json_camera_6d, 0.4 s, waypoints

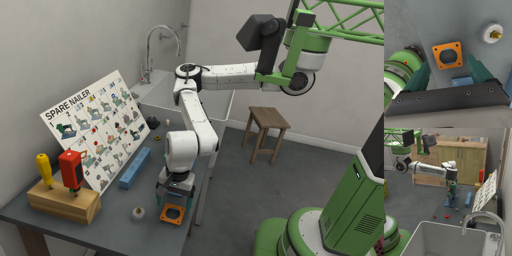R -55 234 755, -11 84 53, -96 -22 15, 82. Base. Camera 657, 11 -85 -52
{"arm": {"position": [-0.055, 0.234, 0.755], "rotation": [-0.243, 0.492, -0.836, -0.964, -0.221, 0.149], "gripper": 0.082}, "base": [0.000, 0.000, 0.000]}

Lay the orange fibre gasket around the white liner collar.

{"arm": {"position": [-0.057, 0.248, 0.764], "rotation": [-0.235, 0.483, -0.844, -0.965, -0.221, 0.142], "gripper": 0.082}, "base": [0.000, 0.000, 0.000]}
